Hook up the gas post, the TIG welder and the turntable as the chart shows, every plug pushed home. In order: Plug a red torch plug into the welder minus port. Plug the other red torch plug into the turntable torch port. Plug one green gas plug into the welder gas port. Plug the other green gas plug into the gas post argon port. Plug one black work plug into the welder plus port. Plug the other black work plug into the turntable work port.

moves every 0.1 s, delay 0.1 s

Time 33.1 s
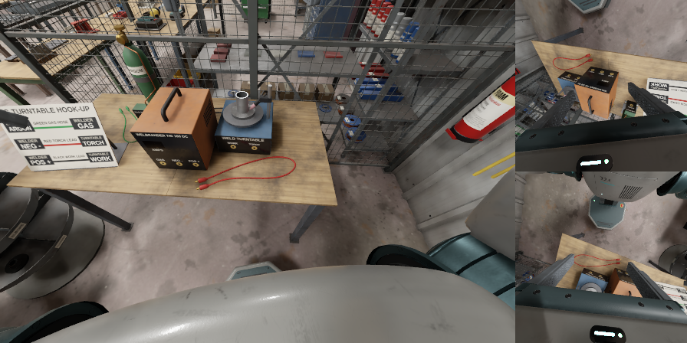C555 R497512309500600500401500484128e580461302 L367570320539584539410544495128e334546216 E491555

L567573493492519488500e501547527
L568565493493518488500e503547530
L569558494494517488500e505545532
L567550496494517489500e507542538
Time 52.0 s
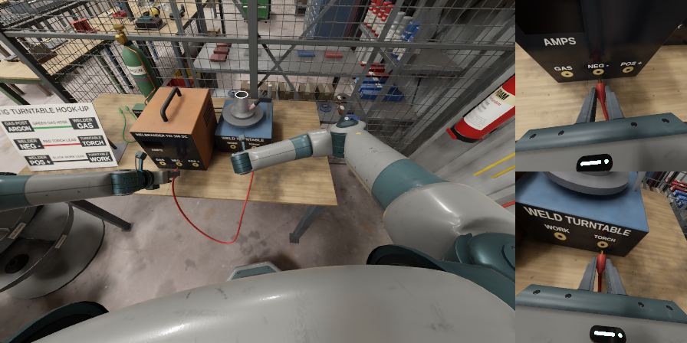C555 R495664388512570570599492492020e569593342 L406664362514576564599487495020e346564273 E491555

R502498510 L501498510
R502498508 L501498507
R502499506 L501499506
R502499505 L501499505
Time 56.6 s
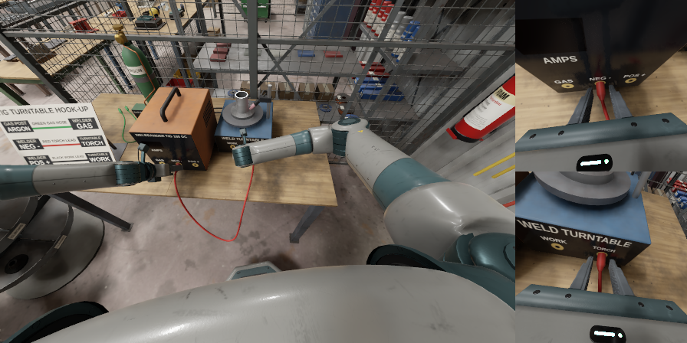C555 R495663393511571570599493492038e570591343 L406663367513576564599487495038e347562276 E491555

R495454480508489502497 L474460467492485506500e489472482
R494452490509487503496 L472461475491482507497
R493452497508486503500 L472462484491480508500
R491452501507485504500 L473461489491479508500
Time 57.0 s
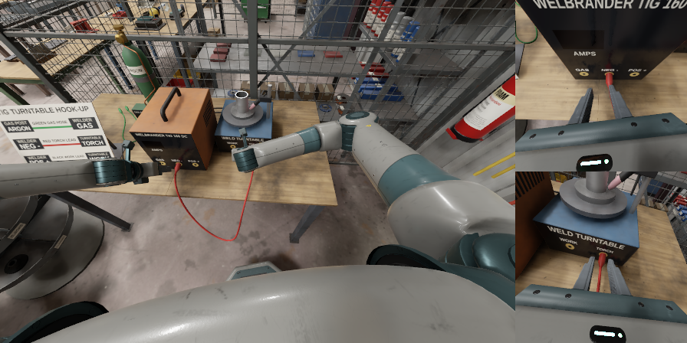C555 R493649386501565576600495503031e575586345 L399650357500581559599492510038e343553269 E491555

R489452503506484504500 L474459493491478508500
R487453503504484504496 L475458496492477508500
R484452503502484504500 L476456500493477508500
R481452504500484503500e516461504 L478454505494477508500
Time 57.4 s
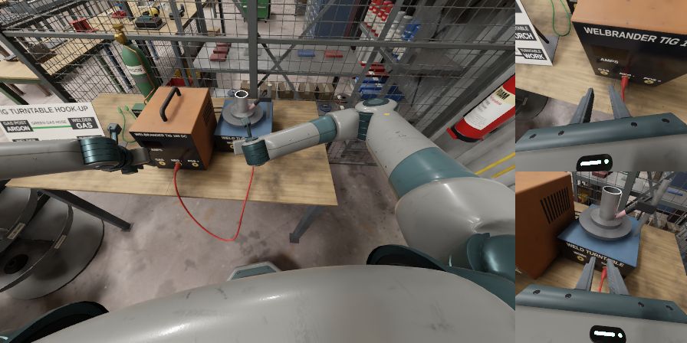C555 R489633386485559579598498520027e582576346 L389637354480585548594503534035e344544271 E491555

R478453505498484503500 L478452510495477508500
R475454505495483502500 L479451514495477509500
R471455505493483501500 L480451518496477509500
R468454505491483500500 L481451522496478510500
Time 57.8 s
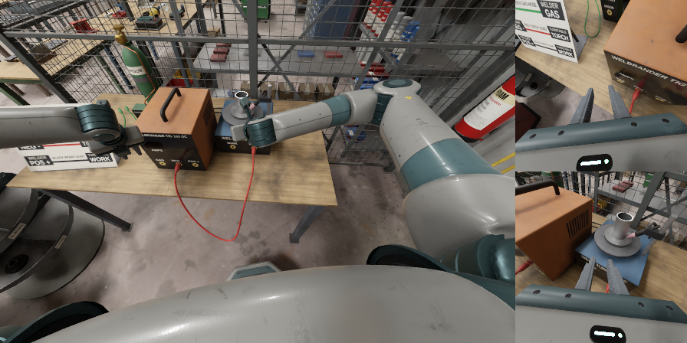C555 R482618388468559574592502538027e587564347 L381623357461585535581513557035e349536279 E491555

R463455504490484498500 L482452528496478510500
R459455504489484497500 L481454534495478510500e540477544
R456456503489485497500 L480459541495478509500e545482547
R454457503490486497500 L479465546495479508500e549490549
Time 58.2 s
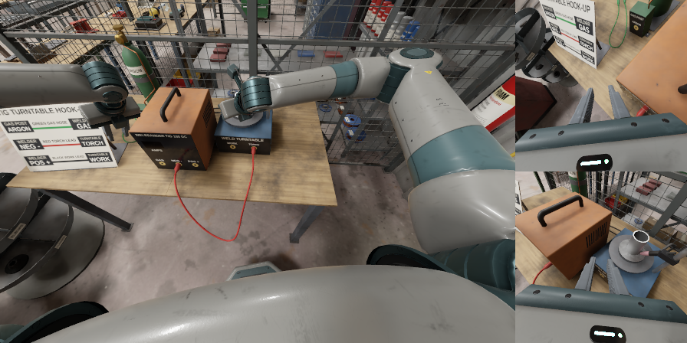C555 R470603390457568560584505555027e583548349 L374607366445582518562525575035e358527291 E491555

R459463502492488498500 L482474543496483506500e546498544
R468471501495491499500 L485483535496487504500
R481482500 L490491521
hold
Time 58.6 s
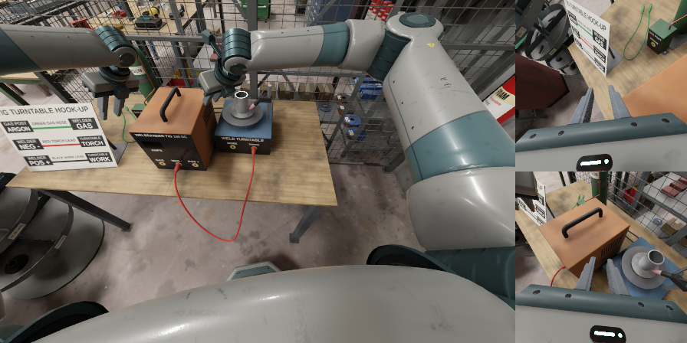C555 R456591391452575546575509565027e573536349 L368598380438578500542533584035e373524305 E491555

R498496498500499501500 L499497502
L501498500501500501500
L501499500
hold
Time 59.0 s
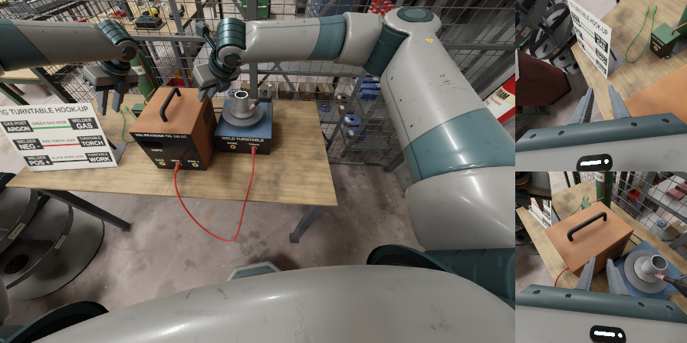C555 R453588391450575544574510567027e571535350 L366597383437578498540535585035e376525307 E491555

hold
hold
hold
L500498497
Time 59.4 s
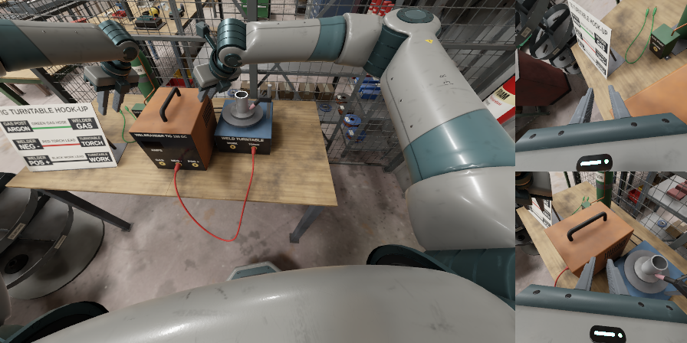C555 R453589391450575544573510567027e571535350 L366597383437577498540535585035e376525307 E491555

hold
hold
hold
hold
B501502500
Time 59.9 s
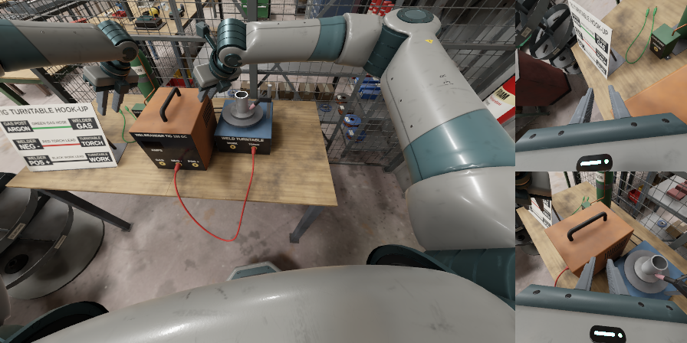C555 R453589391450575544573510567027e571535350 L366597383437577498540534585035e376525307 E491555

B503507499
B505512498
B508517497
L498501499 B510522496
